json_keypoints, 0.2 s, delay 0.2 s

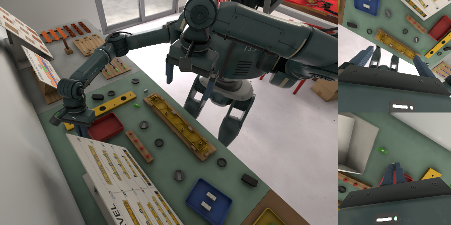R 617 -356 88, 23 9 -97, 36 -93 0, 9. L 415 -35 358, 0 0 -100, 0 -100 0, 110. Base. Camera 776 105 707, -56 -30 -77, -52 85 5
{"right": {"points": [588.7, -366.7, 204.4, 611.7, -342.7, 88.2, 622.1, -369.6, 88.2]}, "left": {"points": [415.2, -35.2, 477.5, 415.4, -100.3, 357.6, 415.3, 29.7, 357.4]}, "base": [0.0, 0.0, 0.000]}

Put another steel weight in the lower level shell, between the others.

{"right": {"points": [494.4, -321.2, 212.5, 511.0, -295.0, 95.8, 524.8, -315.8, 95.8]}, "left": {"points": [415.1, -35.2, 477.6, 415.4, -100.4, 357.6, 415.2, 29.6, 357.5]}, "base": [-0.1, 0.1, 0.000]}
